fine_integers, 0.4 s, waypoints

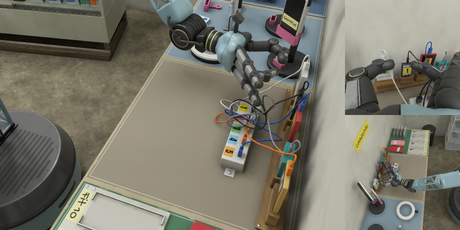R 1049 138 160, 97 -25 0, -25 -97 0, 37, tips 0 -31 158, 30 125 157, 0 29 160, -30 118 162. Camera 1022 -598 721, -23 64 -73, 94 33 -1
104857,13818,16041,20910,-2694,20814,3713,0,-3103,15781,3034,12480,15694,0,2940,15991,-3034,11836,16247

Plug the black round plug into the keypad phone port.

97184,13856,21322,20907,-2740,20781,3993,0,-3263,15799,3034,12429,15656,0,3025,15984,-3034,12470,15719
